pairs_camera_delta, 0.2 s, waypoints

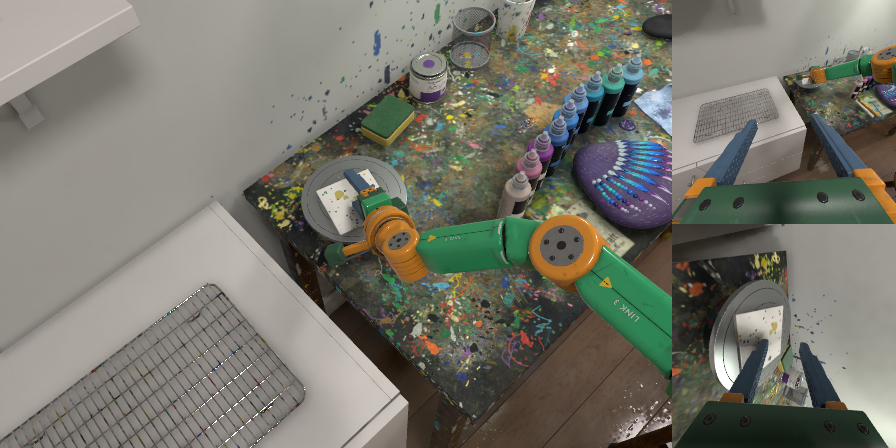R 31 -54 948, -27 -41 87, -26 -84 -48, 45. L 65 271 461, -30 -41 86, 91 -40 12, 80. Camera 868, -9 -54 -84

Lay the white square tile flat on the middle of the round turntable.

R: position x=-5 y=-10 z=+9 rotation rx=+0.0 ry=+0.0 rz=-0.2 grip=+1 | L: position x=-1 y=-1 z=+1 rotation rx=-0.1 ry=+0.0 rz=+0.0
